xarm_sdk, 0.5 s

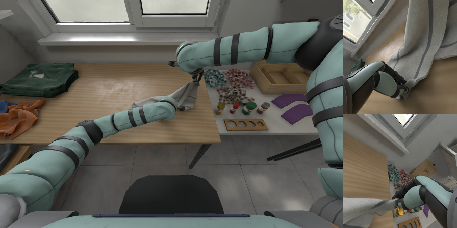R 572 -119 1023, 7 -6 -100, 76 -64 9, 0, tips 5 32 104, 18 37 103, 4 46 107. L 487 57 865, 3 1 -100, -87 -50 -3, 1, tips 13 -27 105, 18 -41 105, 3 -41 105. Base. Head 0 49. Camera 123 -1 1381, 58 0 -82, 0 -100 0
right.set_servo_cartesian([572.4, -119.4, 1023.1, 175.0, 0.1, 49.9])
right.set_gripper_position(0)
right.move_thumb(5.4, 31.6, 104.2)
right.move_index(17.7, 36.6, 103.5)
right.move_middle(4.3, 45.7, 106.5)
left.set_servo_cartesian([487.2, 57.2, 864.9, -178.1, -0.1, -60.1])
left.set_gripper_position(9)
left.move_thumb(13.0, -27.5, 104.8)
left.move_index(18.0, -41.0, 105.2)
left.move_middle(2.9, -40.8, 105.3)
base.move(0.0, 0.0, 0.0)
head.move(0.0, 48.8)

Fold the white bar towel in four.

right.set_servo_cartesian([570.6, -119.5, 1027.8, 175.0, 0.2, 51.4])
right.move_thumb(16.4, 65.6, 87.2)
right.move_index(14.7, 20.1, 93.5)
right.move_middle(4.3, 31.7, 99.0)
left.set_servo_cartesian([487.8, 60.7, 874.1, -177.9, 0.3, -61.1])
left.set_gripper_position(0)
left.move_thumb(16.5, -61.5, 87.8)
left.move_index(14.4, -19.5, 92.6)
left.move_middle(4.4, -29.8, 98.8)
base.move(0.0, -0.1, 0.0)
head.move(-0.2, 48.7)
